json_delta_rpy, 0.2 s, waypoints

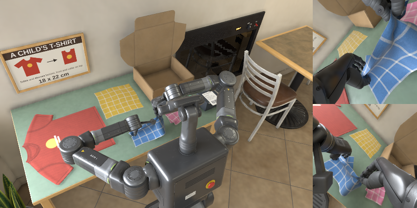R 414 -91 142, -14 -1 -99, 97 19 -14, 0, tips 15 37 125, 21 49 125, 4 50 125, -13 47 122, -28 49 110. L 448 36 28, 0 0 -100, -94 34 0, 26, tips 15 -26 124, 21 -69 125, 4 -66 125, -13 -67 122, -28 -71 110. Base. Camera -365 417 1157, 60 -38 -71, -50 -87 4

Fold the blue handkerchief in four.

{"right": {"position": {"x": 0.1, "y": 0.0, "z": 0.0}, "thumb": {"thumb_x": 3.1, "thumb_y": 30.5, "thumb_z": -14.2}, "index": {"index_x": -1.8, "index_y": -16.6, "index_z": -7.2}, "middle": {"middle_x": 0.5, "middle_y": -7.8, "middle_z": -4.0}, "ring": {"ring_x": 0.0, "ring_y": 0.5, "ring_z": -0.1}, "little": {"little_x": 0.1, "little_y": 0.0, "little_z": 0.0}}, "left": {"position": {"x": 0.0, "y": 0.0, "z": 0.1}, "grip": 0.19, "thumb": {"thumb_x": 0.0, "thumb_y": -3.2, "thumb_z": 0.0}, "index": {"index_x": 0.0, "index_y": 4.0, "index_z": 0.0}, "middle": {"middle_x": 0.2, "middle_y": 4.3, "middle_z": 0.2}, "ring": {"ring_x": 0.0, "ring_y": 6.0, "ring_z": 0.0}, "little": {"little_x": 0.0, "little_y": 5.0, "little_z": 0.0}}, "base": {"forward": -0.1, "left": -0.1, "turn_left": 0.0}}
